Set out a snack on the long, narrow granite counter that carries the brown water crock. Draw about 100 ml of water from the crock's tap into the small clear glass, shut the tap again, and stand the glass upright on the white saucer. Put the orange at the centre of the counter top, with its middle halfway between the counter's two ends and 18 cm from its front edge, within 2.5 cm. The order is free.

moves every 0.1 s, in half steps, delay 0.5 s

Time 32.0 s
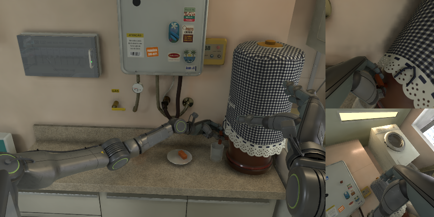C526 R557559386461515591582460542114t518487647i525624648m505625649r485625645l467623622e538639293 L574676538585544471468500405022t518462646i529418649m507427647r489452572l475452564e450662478

Lt500504501i500504499r500500503l500500503
L493496491i500502500m500497501r500502510l501502509
L487496491
L485496492i499503499
Li499505499
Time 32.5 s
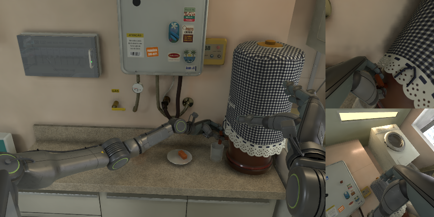C526 R557559386461515591582460542114t518487647i525624648m505625649r485625645l467623622e538639293 L574676538585544471468500405027t518465647i528418650m507423648r488451568l474451562e450662478

Li499508499
Li499509499
L495494495i498510498
Li498511498
Li498512497
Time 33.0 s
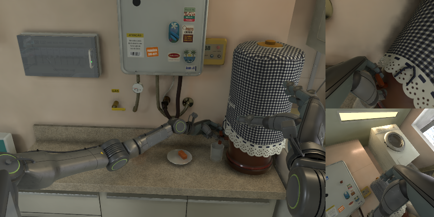C526 R557559386461515591582460542114t518487647i525624648m505625649r485625645l467623622e538639293 L574676538585544471468500405033t518468648i529415650m507420649r488453578l475453571e449663479

R497498494 Li498512498
Li498512497
Li498512498
L489496491i499513497
L485496492
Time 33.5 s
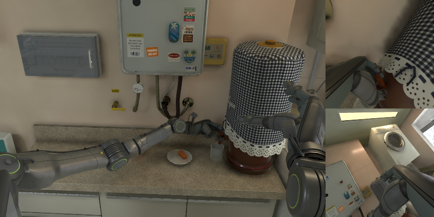C526 R557559386461515591582460542114t518487647i525624648m505625649r485625645l467623622e538639293 L574676538585544471467500405032t518468648i529416649m507420649r488453578l475453571e449663479

L481496492i499514497
L479494492
L481494492i498515497
hold
Li497515496
Li497515496
R497498494
